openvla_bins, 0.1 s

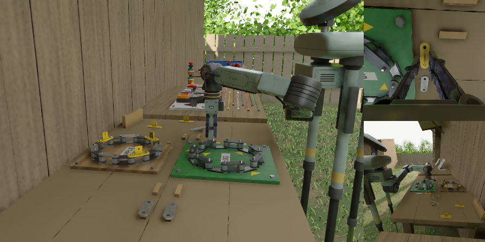R 116 53 1296, 0 97 25, 13 -25 96, 21. Base. Camera 412, 0 -97 -25

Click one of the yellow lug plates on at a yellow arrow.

128 130 128 128 128 128 38 128 128 128
